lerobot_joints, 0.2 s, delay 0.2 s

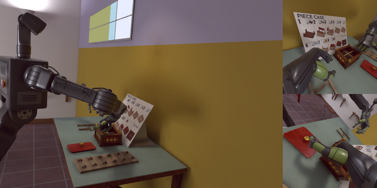R joints 71 58 -92 100 -69 52 115, 416 -191 71, 1 1 -100, -4 100 1, 0, tips 105 45 65, 20 36 70, 6 37 71, -10 40 66, -22 39 60. L joints 54 44 -60 79 115 -54 -8, 513 118 138, -38 -60 -70, -83 56 -3, 34, tips 15 -22 125, 23 -71 126, 6 -71 126, -10 -40 66, -22 -39 60. Torso joints 455. Base. Camera -259 -1228 535, 66 73 -15, 75 -66 10
{"right_j1.pos": 71.2, "right_j2.pos": 57.6, "right_j3.pos": -92.4, "right_j4.pos": 99.6, "right_j5.pos": -69.0, "right_j6.pos": 52.0, "right_j7.pos": 115.5, "right_grip.pos": 0, "right_thumb_x.pos": 104.9, "right_thumb_y.pos": 44.8, "right_thumb_z.pos": 65.4, "right_index_x.pos": 19.9, "right_index_y.pos": 36.3, "right_index_z.pos": 70.1, "right_middle_x.pos": 5.6, "right_middle_y.pos": 36.6, "right_middle_z.pos": 70.6, "right_ring_x.pos": -9.5, "right_ring_y.pos": 40.4, "right_ring_z.pos": 65.6, "right_little_x.pos": -21.5, "right_little_y.pos": 39.1, "right_little_z.pos": 59.7, "left_j1.pos": 53.8, "left_j2.pos": 44.1, "left_j3.pos": -60.0, "left_j4.pos": 79.3, "left_j5.pos": 114.9, "left_j6.pos": -54.5, "left_j7.pos": -7.8, "left_grip.pos": 35, "left_thumb_x.pos": 14.9, "left_thumb_y.pos": -22.2, "left_thumb_z.pos": 124.7, "left_index_x.pos": 23.4, "left_index_y.pos": -71.4, "left_index_z.pos": 125.5, "left_middle_x.pos": 5.9, "left_middle_y.pos": -71.1, "left_middle_z.pos": 125.7, "left_ring_x.pos": -9.6, "left_ring_y.pos": -39.9, "left_ring_z.pos": 66.5, "left_little_x.pos": -21.6, "left_little_y.pos": -38.8, "left_little_z.pos": 59.6, "t1.pos": 455.4, "forward.pos": 0.0, "left.pos": 0.0, "turn_left.pos": 0.0}

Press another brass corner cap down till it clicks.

{"right_j1.pos": 71.2, "right_j2.pos": 57.4, "right_j3.pos": -92.5, "right_j4.pos": 99.7, "right_j5.pos": -69.2, "right_j6.pos": 51.9, "right_j7.pos": 115.8, "right_grip.pos": 1, "right_thumb_x.pos": 104.9, "right_thumb_y.pos": 44.9, "right_thumb_z.pos": 65.4, "right_index_x.pos": 19.5, "right_index_y.pos": 36.6, "right_index_z.pos": 70.9, "right_middle_x.pos": 5.7, "right_middle_y.pos": 36.6, "right_middle_z.pos": 70.7, "right_ring_x.pos": -9.5, "right_ring_y.pos": 40.4, "right_ring_z.pos": 65.7, "right_little_x.pos": -21.4, "right_little_y.pos": 39.0, "right_little_z.pos": 59.0, "left_j1.pos": 53.8, "left_j2.pos": 44.2, "left_j3.pos": -60.0, "left_j4.pos": 79.3, "left_j5.pos": 114.9, "left_j6.pos": -54.4, "left_j7.pos": -7.7, "left_grip.pos": 36, "left_thumb_x.pos": 15.0, "left_thumb_y.pos": -21.5, "left_thumb_z.pos": 124.4, "left_index_x.pos": 23.0, "left_index_y.pos": -71.3, "left_index_z.pos": 125.5, "left_middle_x.pos": 5.5, "left_middle_y.pos": -71.2, "left_middle_z.pos": 125.7, "left_ring_x.pos": -9.6, "left_ring_y.pos": -39.9, "left_ring_z.pos": 66.4, "left_little_x.pos": -21.5, "left_little_y.pos": -38.7, "left_little_z.pos": 59.6, "t1.pos": 455.4, "forward.pos": 0.0, "left.pos": 0.0, "turn_left.pos": 0.0}
